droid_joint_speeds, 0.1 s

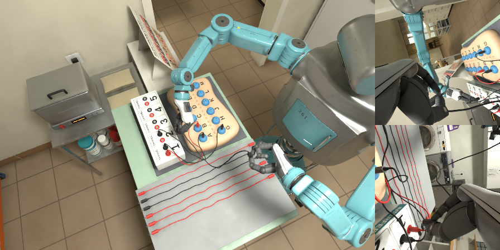R joints 107 63 -103 90 129 -39 -91, 594 -282 1048, 60 6 -80, 3 99 10, 0, tips 15 35 124, 16 56 125, 7 45 63. L joints 73 19 -31 101 98 -76 -89, 486 -14 1208, 55 -67 -49, 75 66 -6, 2, tips 17 -34 107, 19 -55 108, 6 -45 63. Torso joints 304. Base. Camera 757 87 1896, -22 -39 -89, -83 56 -3

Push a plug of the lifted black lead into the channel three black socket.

[-0.17, 0.04, 0.33, -0.72, 0.26, -0.58, -0.57, 1.00, 0.000, 0.000, 0.000, 0.000, 0.000, 0.000, 0.000, 0.000, 0.000, -0.29, -0.13, -0.06, -0.09, -0.02, 0.12, -0.39, 1.00, 0.000, 0.000, 0.000, 0.000, 0.000, 0.000, 0.000, 0.000, 0.000, -0.001, 0.000, 0.000, 0.00]
